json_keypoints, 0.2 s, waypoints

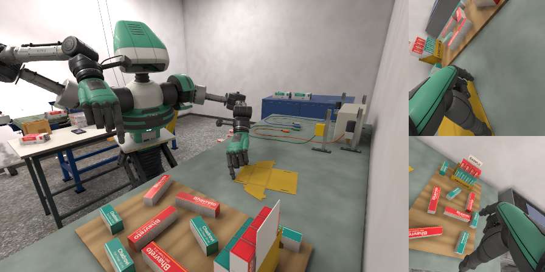R 489 -256 229, 0 0 -100, 100 0 0, 72, tips 15 -12 123, 15 105 124, 6 44 75, -10 40 66, -22 39 60. L 555 125 9, 21 7 -97, -36 93 -1, 72, tips 9 14 122, 12 -104 123, 6 -43 74, -10 -40 66, -21 -39 60. Base. Camera 997 -360 376, -75 57 -33, 62 79 -5
{"right": {"points": [489.3, -256.6, 349.3, 443.4, -256.4, 229.3, 535.3, -256.4, 229.3], "thumb": [15.1, -12.3, 123.0], "index": [15.1, 105.4, 123.7], "middle": [5.9, 43.6, 74.5], "ring": [-9.5, 39.8, 66.5], "little": [-21.6, 39.2, 59.9]}, "left": {"points": [529.5, 116.8, 125.7, 538.6, 168.0, 8.1, 571.4, 81.8, 9.3], "thumb": [8.5, 13.9, 121.7], "index": [11.5, -103.5, 123.4], "middle": [6.2, -43.1, 74.1], "ring": [-9.7, -40.3, 65.9], "little": [-20.9, -38.5, 60.3]}, "base": [0.0, 0.0, 0.000]}

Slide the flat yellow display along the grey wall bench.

{"right": {"points": [490.6, -256.1, 349.3, 444.6, -256.1, 229.3, 536.6, -256.1, 229.3], "thumb": [14.9, -12.0, 123.1], "index": [15.0, 105.7, 124.2], "middle": [6.0, 43.6, 74.4], "ring": [-9.5, 39.8, 66.3], "little": [-21.5, 39.3, 59.8]}, "left": {"points": [481.2, 109.6, 111.1, 482.7, 151.5, -7.7, 508.3, 78.9, -8.1], "thumb": [26.0, 7.4, 124.6], "index": [20.5, -91.5, 127.4], "middle": [6.2, -43.1, 74.0], "ring": [-10.4, -40.3, 65.7], "little": [-20.6, -38.5, 60.1]}, "base": [0.0, -0.2, 0.000]}
